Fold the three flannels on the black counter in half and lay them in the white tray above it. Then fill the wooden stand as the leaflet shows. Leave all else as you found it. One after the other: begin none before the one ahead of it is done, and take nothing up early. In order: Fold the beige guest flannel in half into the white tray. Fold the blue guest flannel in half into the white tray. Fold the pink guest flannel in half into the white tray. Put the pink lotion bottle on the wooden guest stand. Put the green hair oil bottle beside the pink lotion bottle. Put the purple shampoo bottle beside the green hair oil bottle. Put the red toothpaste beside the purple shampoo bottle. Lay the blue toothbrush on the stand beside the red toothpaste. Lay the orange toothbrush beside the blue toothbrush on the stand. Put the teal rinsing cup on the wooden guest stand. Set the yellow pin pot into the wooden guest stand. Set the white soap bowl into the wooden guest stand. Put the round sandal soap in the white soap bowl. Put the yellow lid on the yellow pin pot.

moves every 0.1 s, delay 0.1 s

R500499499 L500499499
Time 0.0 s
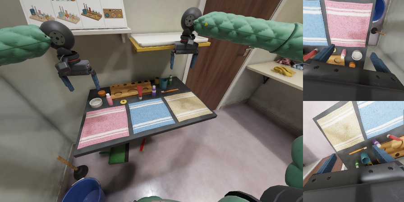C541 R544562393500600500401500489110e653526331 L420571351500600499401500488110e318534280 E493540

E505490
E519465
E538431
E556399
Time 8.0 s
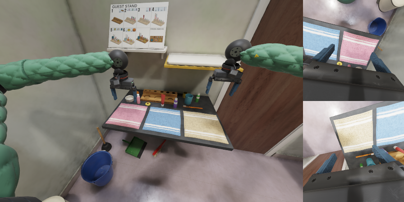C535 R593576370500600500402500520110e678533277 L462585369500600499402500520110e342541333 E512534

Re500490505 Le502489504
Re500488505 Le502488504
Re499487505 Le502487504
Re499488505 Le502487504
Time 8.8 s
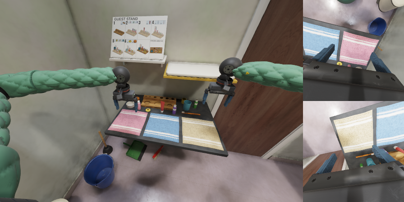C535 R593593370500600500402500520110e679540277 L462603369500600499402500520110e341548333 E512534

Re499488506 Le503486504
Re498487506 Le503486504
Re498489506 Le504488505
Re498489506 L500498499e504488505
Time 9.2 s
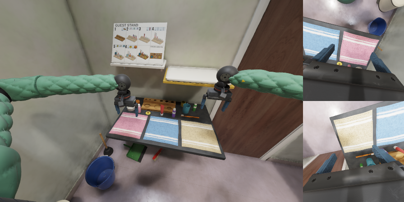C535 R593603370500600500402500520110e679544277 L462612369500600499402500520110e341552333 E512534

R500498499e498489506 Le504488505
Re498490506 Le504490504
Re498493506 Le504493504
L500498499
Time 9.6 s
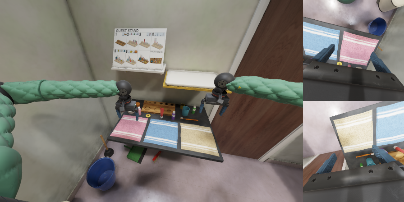C535 R593611370500600500402500520110e680547278 L462620369500600499402500520110e341555333 E512534

Re497496506 Le504495504
R500498499e497497506 Le504496504
R500496499e497497506 L500496499
L500498498
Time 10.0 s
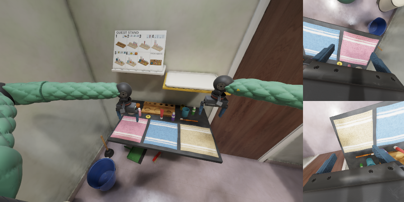C535 R593614370500600500402500520110e680548278 L462624369500600499402500520110e341555334 E512534

hold
hold
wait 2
B500499501
R499498498 B500498502
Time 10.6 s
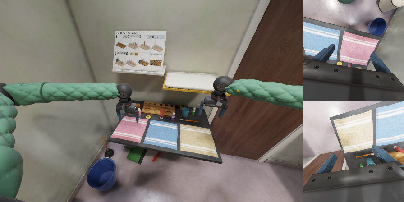C535 R593615369500600500402500520110e680548278 L462624368500600499402500520110e341555333 E512534

R499498496 L499498499 B501497502
R499499496500501500500 L499498499500501500500 B502496502
R500499496 B502495504
R499499495500501500500 L499499500500501500500 B502493505
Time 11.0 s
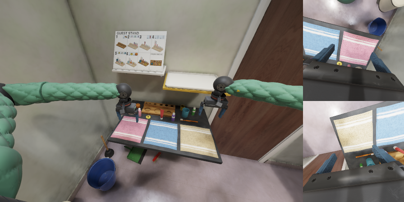C535 R592614369500600500402500521110e680548278 L462624369500600499402500520110e341555333 E512534

R499498494500501500500 L498499499500501500500 B502492505
R499498493500501500500 L499498499500501500500 B503492506
R498498492500501500500 L499498499500501500500 B503491507
R496499493500502500500 L497498500500502500500 B504490508
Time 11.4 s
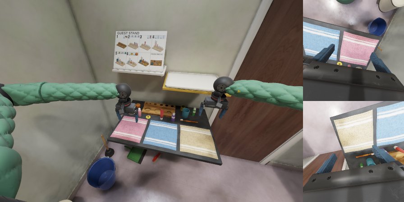C535 R592614367500600500402500522110e680548277 L461624369500600499402500522110e341556333 E512534

R497499492 L497499499 B504489508
R497499492500502500500 L498499500500502500500 B504488509
R497499491 L498499499501502500500 B504487509
R497499490500502500500 L497498499501502500500 B505487510
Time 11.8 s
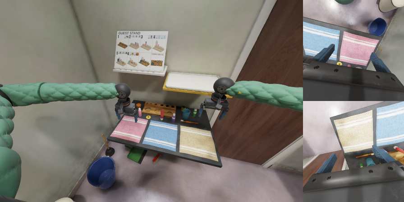C535 R591614364500600500403500525110e681548276 L460624369500600499403500524110e340556332 E512534

R497498489500502500500 L497498499500502500500 B505486510
R496498490500502500500 L496498500500502500500 B505485511
R496499490500502500500 L496498500500502500500 B505485511
R496499489500503500500 L496498500500502500500 B506485512
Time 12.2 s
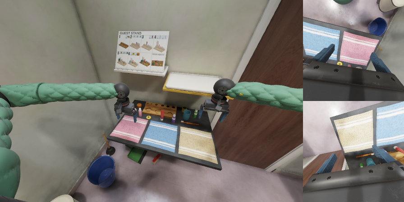C535 R589614360500600500404500528110e682548275 L458624369500600500404500528110e339556330 E512534

R495499489 L496499500500502500500 B506484512
R495499489500502501500 L497499500500503500500 B506483512
R495499489500503501500e499500502 L497499500500503500500 B506483512
R495498489500503500500e499497502 L497498500500502501500 B506483513
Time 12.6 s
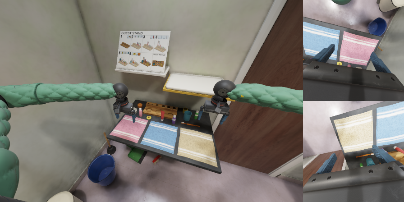C535 R587614356500600500405500530110e682549274 L457624370500600499405501531110e338556329 E512534

R495499489500502500500 L497498500500502501500 B505484512
R494499488500502500500 L495499500500503500500 B506483512
R494497489500503500500 L495497501 B506483512
R495499490 L496499500500502500500e502497502 B506484513
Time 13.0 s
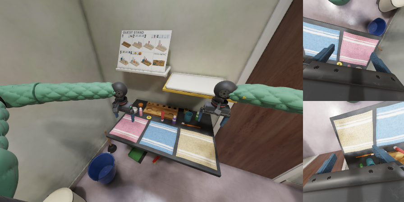C535 R585613352500600500406500534110e682547273 L455623370500600499406500534110e337556328 E512534

R495499490500502500500 L497499500500502500500 B506484513
R495499490500502500500 L497499500500503500500 B505484511
R495500489500503500500 L496500500 B505484511
R495498490 L496498500501502500500 B505485511
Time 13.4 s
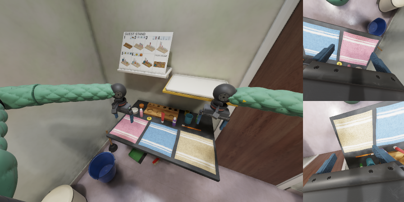C535 R582616348500600500407500537110e683548272 L454625371500600499407500537110e336557327 E512534

R495498491500502500500 L497498500501502500500 B505486511
R494499491500502500500 L497499500500502500500 B505486510
R495499492500502500500 L497499501500502500500 B505487510
R496499492500502500500 L497499500500502500500 B505488510
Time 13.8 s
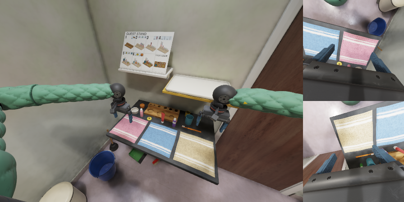C535 R580615345500600500409500540110e683548272 L452625372500600500408500540110e335557326 E512534

R496498492500502500500 L497498500500502500500 B504488509
R495498493 L498498500500502500500 B504488508
R496498493500501500500 L499498499 B503490507
R497499494500501500500 L499499499500501500500 B503491506
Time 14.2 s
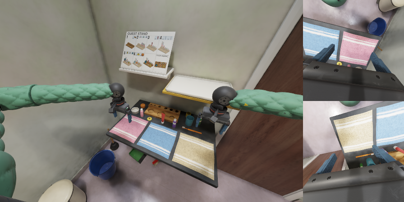C535 R578615342500600500410500543110e683548272 L451625372500600499410500543110e334557325 E512534

R497499494500501500500 L497499499500501500500 B503492506
R497499495500501500500 L498499500500501500500 B503493506
R497499496500501500500 L499498500500501500500 B502494504
R498498497 L499498500 B501495503
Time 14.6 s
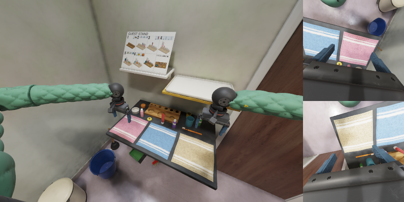C535 R577615340500600500410500544110e682548272 L450625372500600499410500544110e334557325 E512534

R499498497 L499498499 B501497503
R499498497500501500500 B501498502
R499499498
hold
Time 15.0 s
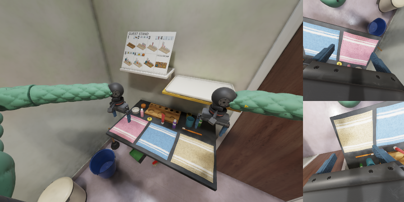C535 R576615339500600500411500545110e682548273 L450624372500600499410500544110e333557325 E512534

L500499499
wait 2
E493501
E471504
E444508
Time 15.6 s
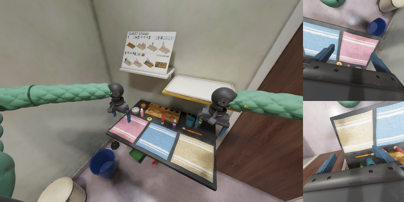C535 R576615340500600499411501545110e682548274 L449625372500600499410500544110e333557324 E511534

E425510
E427510
E450507
hold
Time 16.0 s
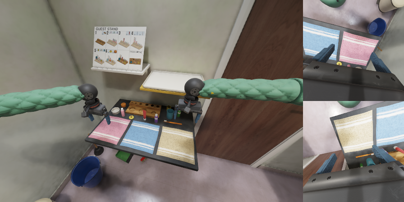C537 R545614356501600500402501521110e665547318 L414624355500600499402500520110e314556279 E497536

hold
hold
hold
hold
hold
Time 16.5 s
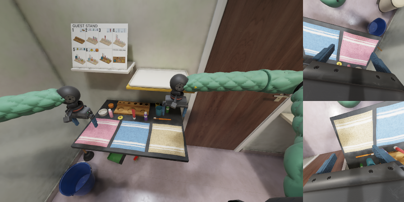C538 R533614359501600500401501512110e656547333 L403624347500600499401500511110e310556262 E491537

R497503500500500500493 L503501499500500500493
R493508502500500500485 L507505498500500500485
R487516506 L512512497
R480524509500500500486 L517518497500500500481
R474531510 L521523497
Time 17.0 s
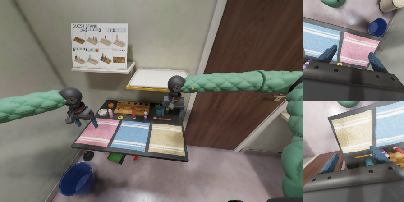C538 R530618361501600500401501512095e653549337 L406626347500600499401500511095e311557265 E491537

R471534512501500501493e468515527 L523525496501500500493
R469537512 L525527495
R470536512501500500493 L525526495500501500493
R470536512500500500500 L525526495500501500500e513513527
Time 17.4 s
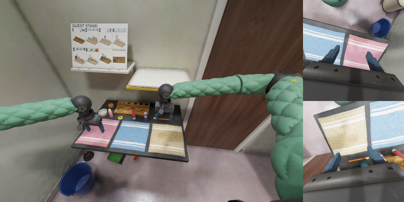C538 R518633366500600500401500512081e641555347 L415638345500600500401500511081e314561272 E491537

R470536512500500501493 L525526495501500500493e513512526
R469536513 L526527495
R469535513501500501494 L527526496500500500495
R466531514 L529524498
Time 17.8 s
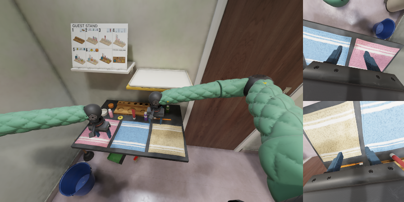C538 R505648371500600499401501512067e627563356 L425649344500600500401500511067e319566281 E491537

R464527516501500500495e457517519 L531523500500501500494
R461522517e456514518 L533520502
R500501501500500500500 L491492500500499500500
R500501501
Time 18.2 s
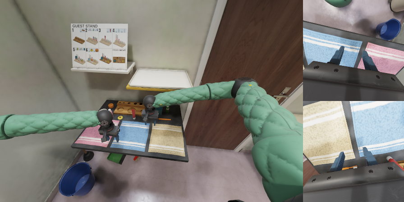C538 R498655375500600500401500512056e619568360 L437660344500600500401500512056e327574294 E491537

L485488497
R499502503
hold
B496499496
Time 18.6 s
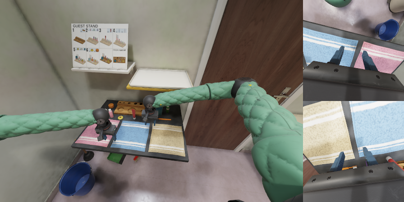C538 R498656375500600500401500512056e619568360 L432656344500600499401500511056e323571288 E491537

hold
R501499500
hold
hold
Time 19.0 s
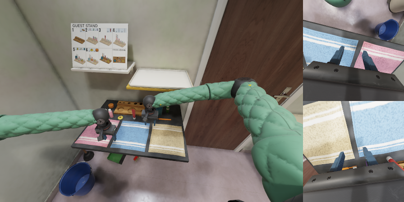C538 R497656375500600500401500512056e618568360 L432655343500600499401500511056e323571288 E491537

hold
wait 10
R504499495500502500500 L504499499500502500500
R508500491500505500500 L508499500500505500500
R514500484500509500500 L514500500500509500500
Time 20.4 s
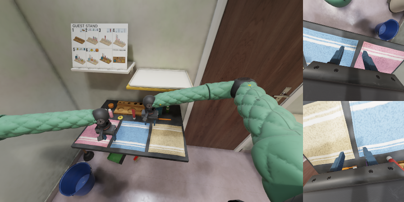C538 R498656374501600499401501513056e619568360 L432656344500600499401500512056e323571288 E491537

R519501480501512501500 L520500501501513500500
R523502478501515501500 L527501502501516500500
R525503481500518500500 L531502504500518500500
R525504487499519500500 L533504507500519500500e525504534
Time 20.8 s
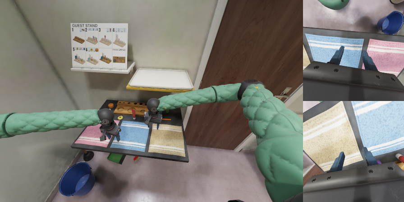C538 R505657367500600500404500529056e626569355 L440656344500600500404500529056e327572295 E491537

R524504493500519500497 L533505509500519500497e527501535
R524504496500520500500 L534504509500520500497e528503534
R524504496500520500500 L534503509501520500500e529505532
R524505495500520500500 L534504508501520500500e528505530
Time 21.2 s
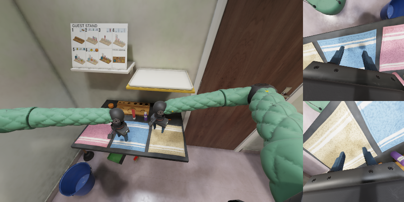C538 R514659363500600500416500555053e635571349 L453659348500600500416500555053e337573308 E491537

R523504495500519500500 L533504509500520500500
R523504496500519500500 L533504509500519500500
R523504496500519500500e517501486 L533504508500519500500
R523504495500520500500 L533504508500520500500
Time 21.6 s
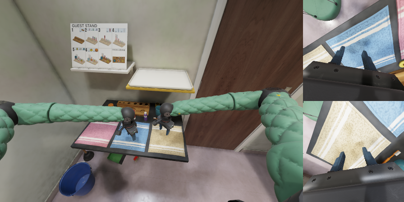C538 R524661362500600500435500576053e644573342 L467661352500600500435500576053e349574320 E491537

R522503496500519500500 L532504509501519500500
R523504496500519499500 L532504509501519499500e531504522
R523504496500520499497 L533504509500520499497e534501523
R523504495500520500500 L532504508500520500500
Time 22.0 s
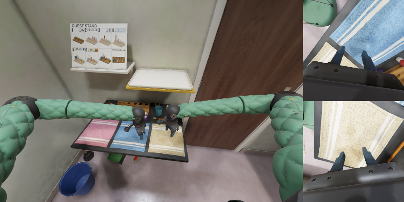C538 R534663360500600500459500591053e652574334 L481663356500600500459500591053e361576330 E491537

R523504495500519500500 L532504508500519500500
R523503495500520500500 L533504508501520500500
R522503496500519500500 L532504509501519500500
R520503496500517500500 L528504508500517500500
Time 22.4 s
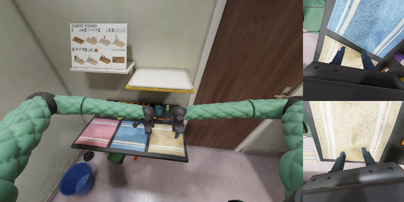C538 R544666359500600500488500599050e660574326 L495665360500600500488500599050e375576338 E491537

R516503496500515499500 L524503506500514499500
R511501497500511499500 L517501504500511499500e521501509
R507500498500507500500 L510500502501507500500
L504499501501503500500
